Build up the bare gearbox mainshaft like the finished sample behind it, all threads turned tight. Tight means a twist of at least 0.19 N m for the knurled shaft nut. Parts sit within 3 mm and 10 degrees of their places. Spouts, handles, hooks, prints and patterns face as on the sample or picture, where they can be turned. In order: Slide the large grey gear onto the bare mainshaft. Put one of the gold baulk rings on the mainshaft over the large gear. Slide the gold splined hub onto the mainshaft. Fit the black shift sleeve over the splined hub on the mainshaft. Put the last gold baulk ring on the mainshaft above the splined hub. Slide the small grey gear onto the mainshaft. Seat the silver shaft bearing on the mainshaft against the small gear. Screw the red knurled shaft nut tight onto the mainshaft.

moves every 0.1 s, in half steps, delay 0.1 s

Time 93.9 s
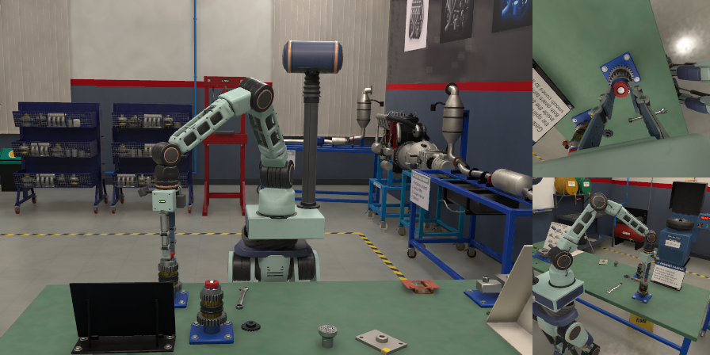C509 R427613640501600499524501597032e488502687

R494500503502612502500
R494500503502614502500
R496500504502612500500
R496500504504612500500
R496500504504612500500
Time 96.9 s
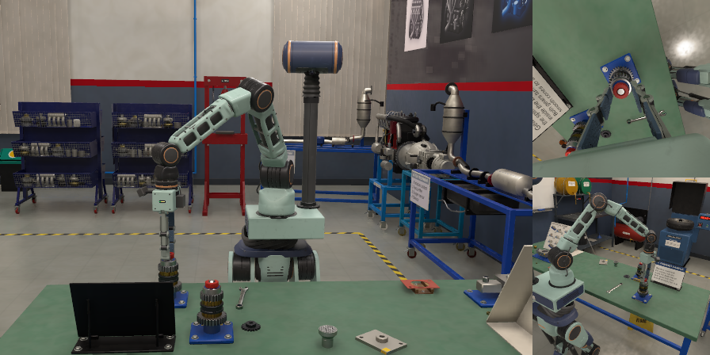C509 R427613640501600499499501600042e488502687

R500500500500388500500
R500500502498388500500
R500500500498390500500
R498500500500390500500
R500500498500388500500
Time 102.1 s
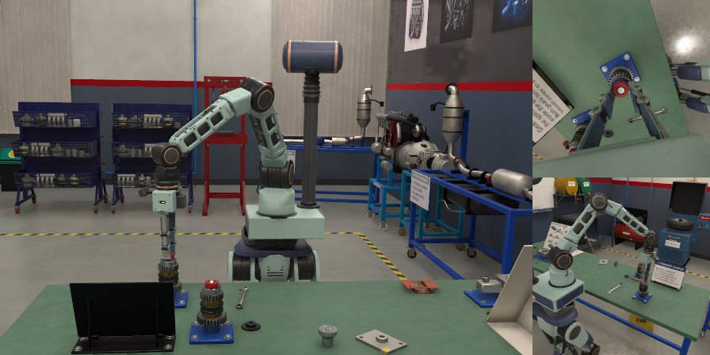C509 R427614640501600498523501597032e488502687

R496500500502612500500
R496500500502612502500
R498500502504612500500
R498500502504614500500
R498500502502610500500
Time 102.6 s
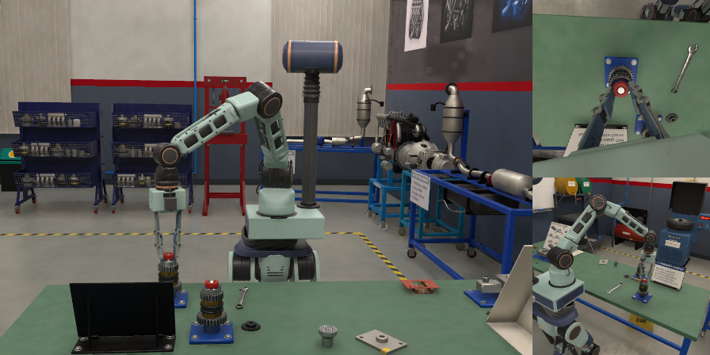C509 R427614639501600498596500528032e494505681

R498500502502612500500
R498500502502610498500
R500500502502606498500
R500500502502564498500
R500500502502524500500
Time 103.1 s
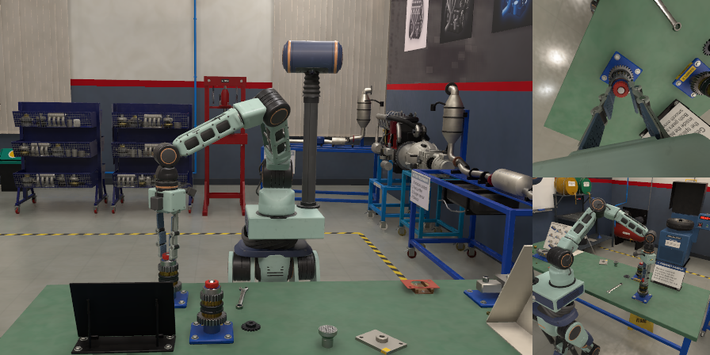C509 R427614639500600498577499436032e501511674

hold
hold
R500500502500500500510
hold
hold
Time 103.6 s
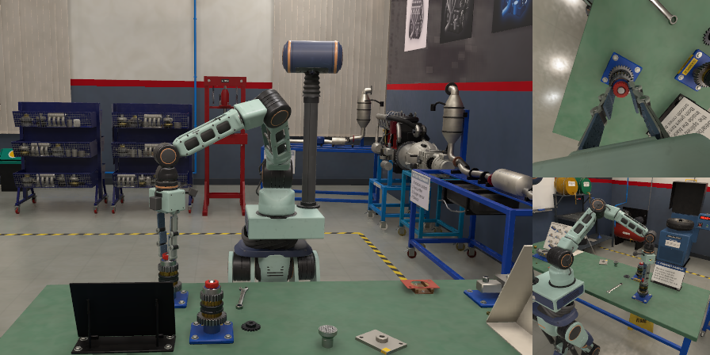C509 R427614640500600498574499432037e501512673

hold
R502500498500492500500
R502500500500452500500
R500500500500412500500
R498498500500394500500
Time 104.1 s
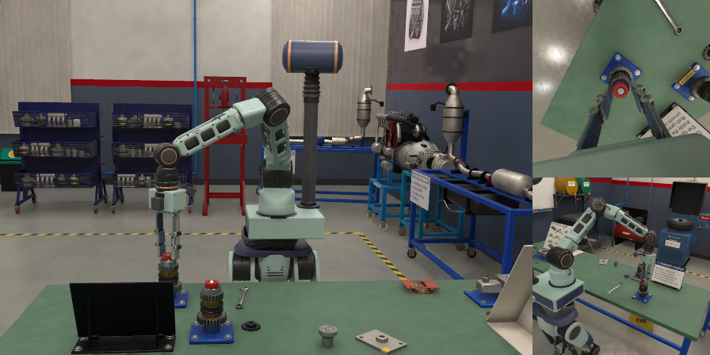C509 R427614639501600499588499452042e500511674

R500500500500388500500
R500500500498388500500
R500500500498388500500
R500500500500390500500
R502500502500390500500
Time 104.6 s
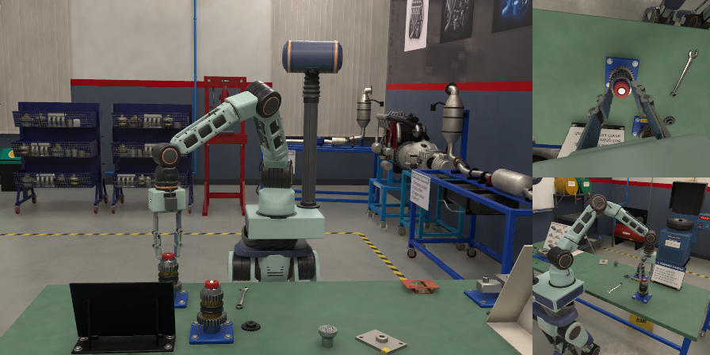C509 R427614640501600499586500551042e494505681

R500498500498388500500
R500498502498390500500
R500500500500388500500
R500502500500388500500
R498500500498388500500
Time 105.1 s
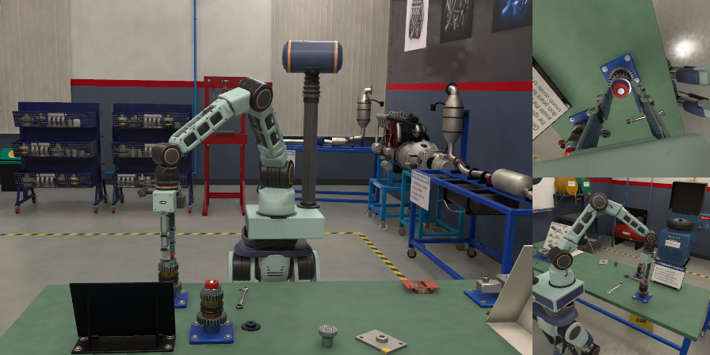C509 R427614640501600499499501600042e487502688

R498498502498388500500
R500500502500390500500
R500500500500390500500
R498500498498388500500
R498500500498388500500
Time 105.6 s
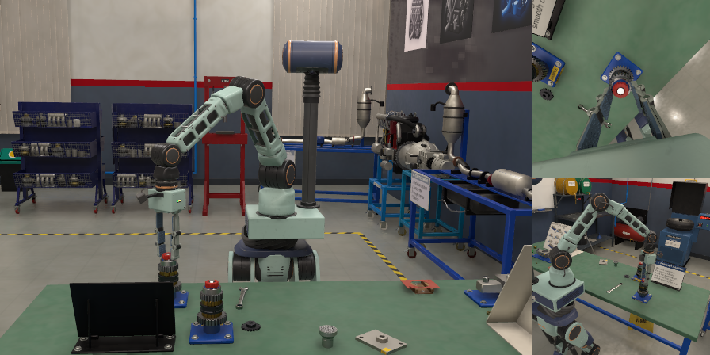C509 R427614640501600499413501549042e481500693

R500500500500388500500
R500500500500388500500
R500500500498390500500
R500500500498390502500
R500500500498390502500
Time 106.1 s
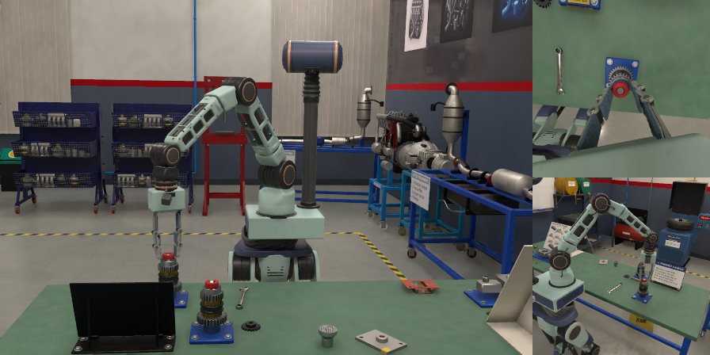C509 R427614640501600499414500448042e475499698

R500500498500390500500
R498500500500390500500
R500500500500388500500e485502511
R500500500498388500500
R502500498498388500500
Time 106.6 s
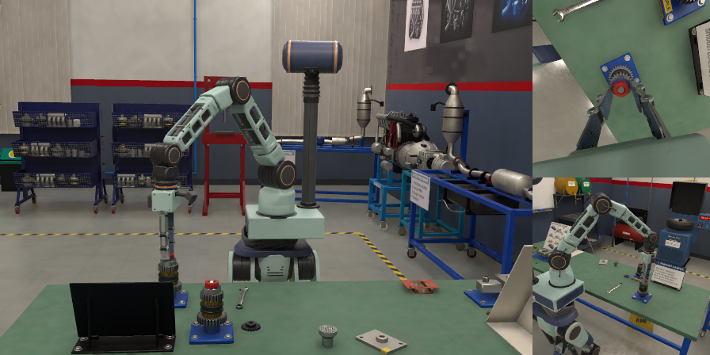C509 R427614640501600499502499400042e470499702

R500502500498388500500
R500500500500398500500
R500500500500436502500
hold
hold
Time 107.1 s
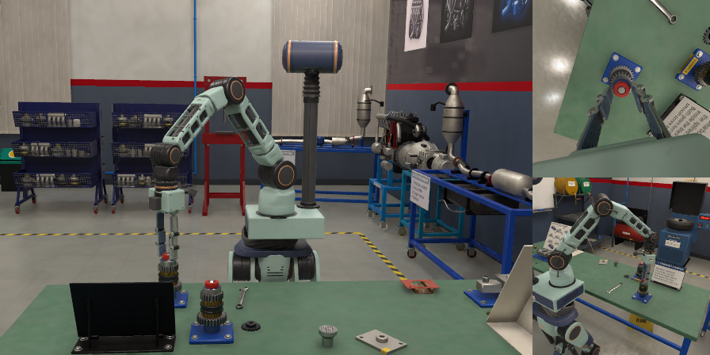C509 R427614640500600499574499432042e465500706

R500500500500500498500
hold
hold
R500500500500500500460
R500500500500500500460
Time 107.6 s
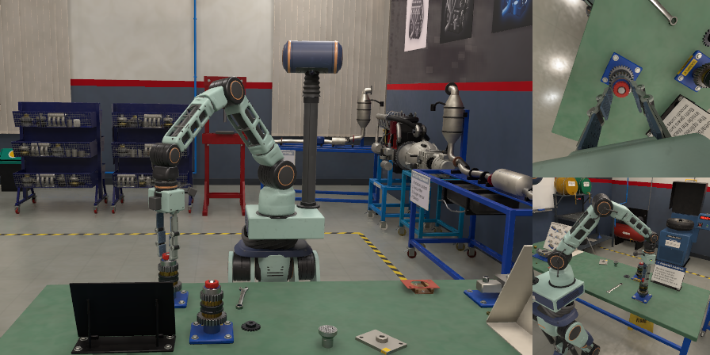C509 R427614640501600499574499433042e465500706

R500500500500500500460
R500500500500500500463
hold
hold
R498500500500508502500
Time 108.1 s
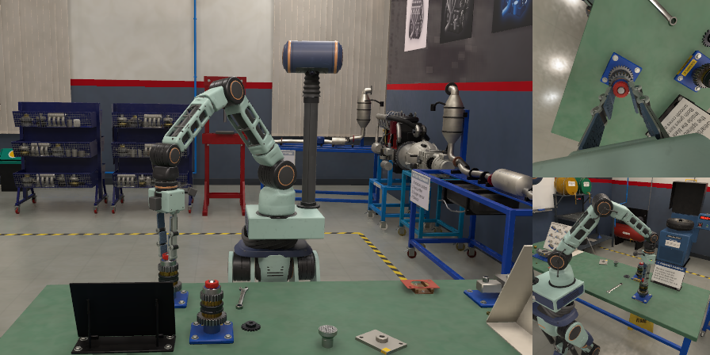C509 R427614640501600499574498433032e465501706

R498500500500548500500
R498500500500588500500
R498500500502608500500
R498500500502612500500
R498500500502612500500
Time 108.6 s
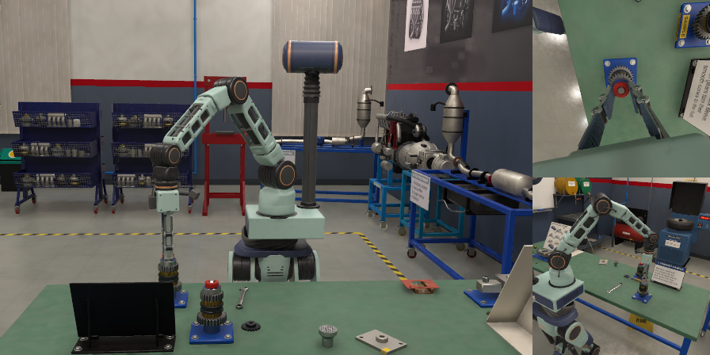C509 R427614640501600499518498402032e468500704

R500500500502612500500
R500500500502612500500
R500500500502612500500
R500500498502612500500
R500500498504610500500
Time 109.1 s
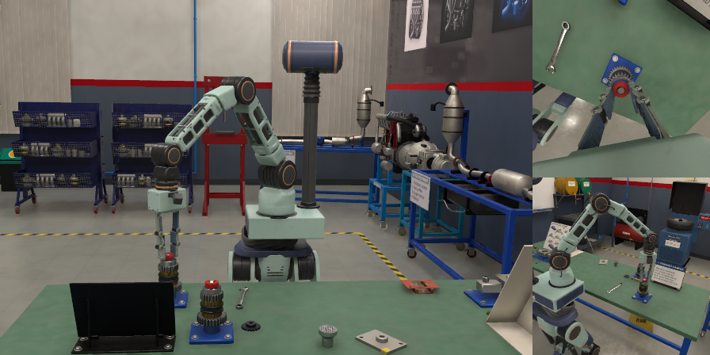C509 R427614640501600498424499435032e474499700

R498500498502614498500
R498500498502614498500
R498500498502610498500
R498500498502612498500
R498500498500612500500
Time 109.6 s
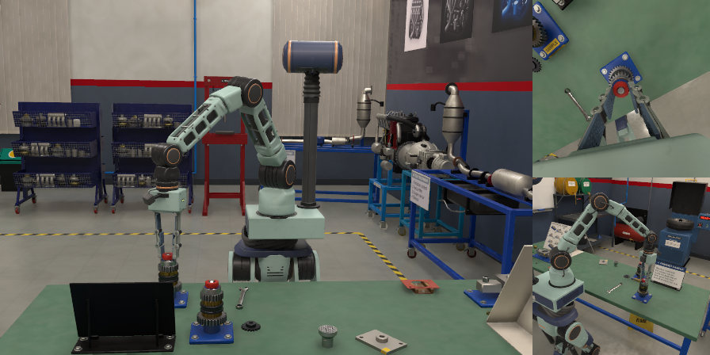C509 R427614640501600499406501534032e480500695

R498500498500612500500
R498500498500612500500
R498500498500610500500
R496500498500612500500
R496500500500612500500
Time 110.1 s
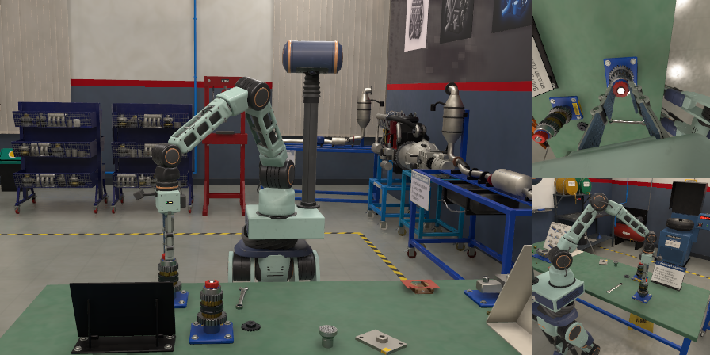C509 R427614640501600499482501598032e485501689

R496500500502612500500
R496500500502610500500
R498500500502612500500
R498500500502612502500
R498500502502612500500
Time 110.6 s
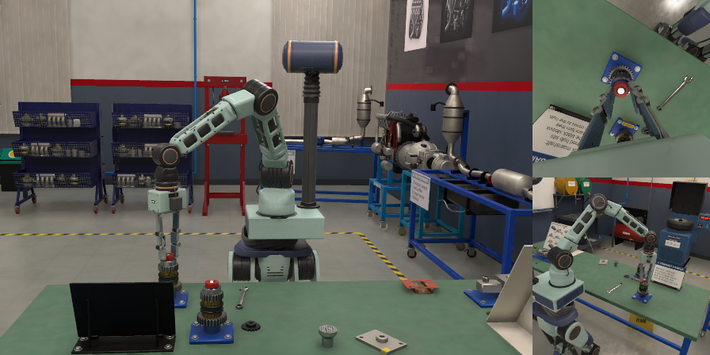C509 R427614639501600498576500565032e491504684

R498500502502612500500
R498500502504612500500
R498500502504612498500
R498500502502610498500e525528468
R500500502502604500500
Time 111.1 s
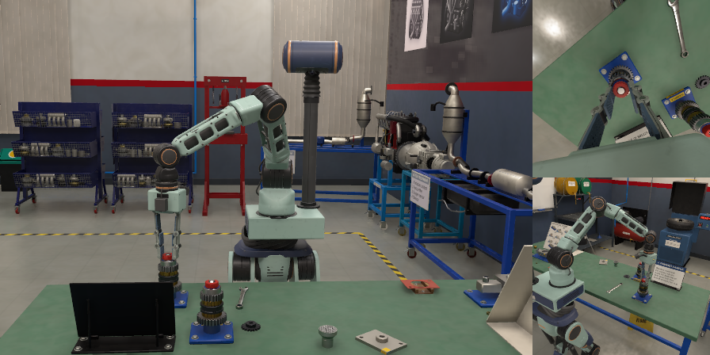C509 R427614639501600498594499466032e498509677

R500500502502566500500
hold
hold
hold
R500498502500500500510
hold
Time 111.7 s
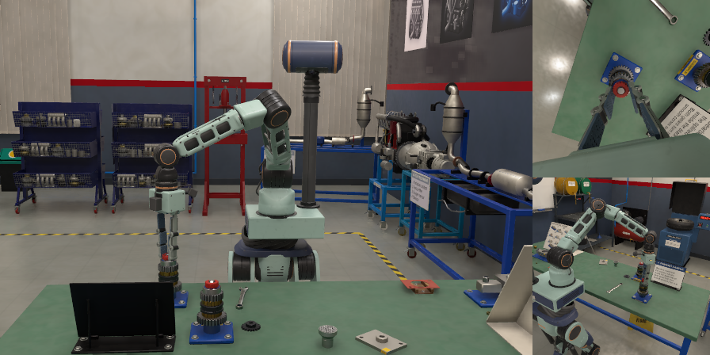C509 R427614639501600498574499433032e501512673

R500500500
hold
R502500498500474500500
R502500500500430500500
R500500502500400500500
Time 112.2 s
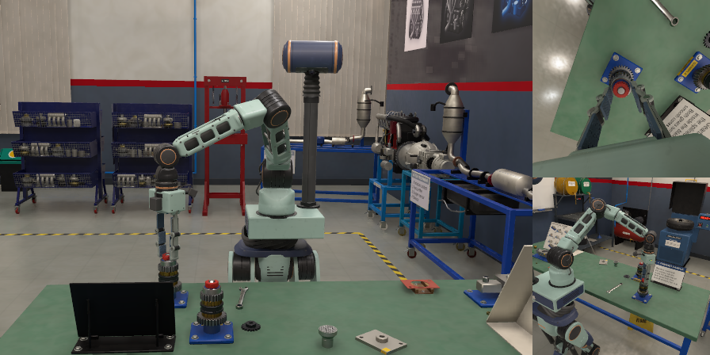C509 R427614639501600499579499438042e501512674

R498500500500392500500
R500498500498388500500
R500500500498386500500
R500500500500388500500
R500500500500390500500
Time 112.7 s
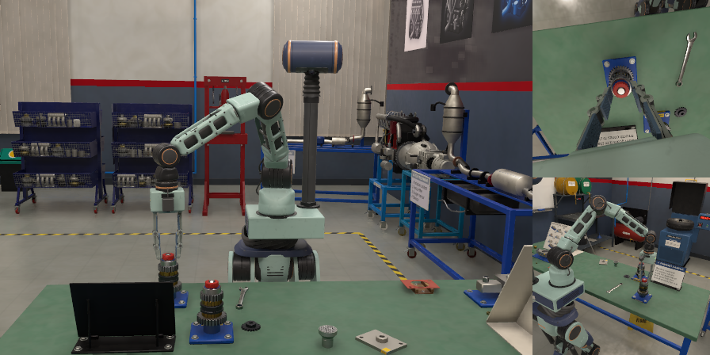C509 R427614640501600499594500533042e494506680

R500500500498390500500
R500498502498388500500
R500500502500390500500
R500500500500390500500
R500500500498390500500
